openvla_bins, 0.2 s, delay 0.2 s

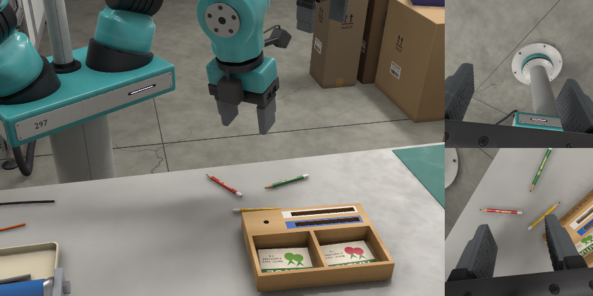R 41 -48 834, 14 77 63, 86 22 -47, 57. L 208 -268 1094, 0 85 53, -74 35 -57, 94. Camera 540, 0 -85 -53

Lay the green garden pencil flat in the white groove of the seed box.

143 137 137 133 153 141 137 128 128 128 128 128 128 255
